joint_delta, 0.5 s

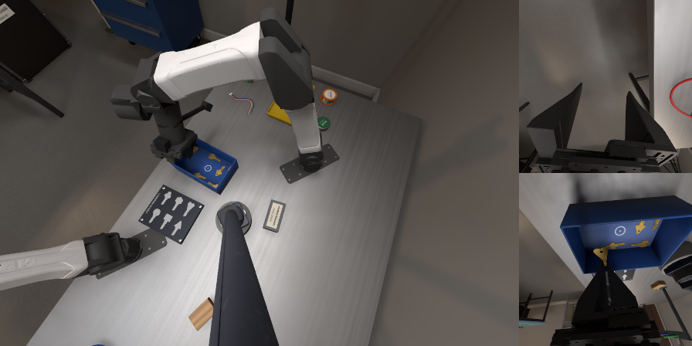R joints 61 20 88 66 70 -69, 223 34 85, -25 25 -94, -75 -66 2, 5. L joints -91 24 79 78 87 9, 70 629 106, 5 -3 -100, -98 -18 -5, 75. Camera -110 -25 619, 32 -16 -93, -45 -89 0

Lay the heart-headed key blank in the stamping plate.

R656509505380455726496
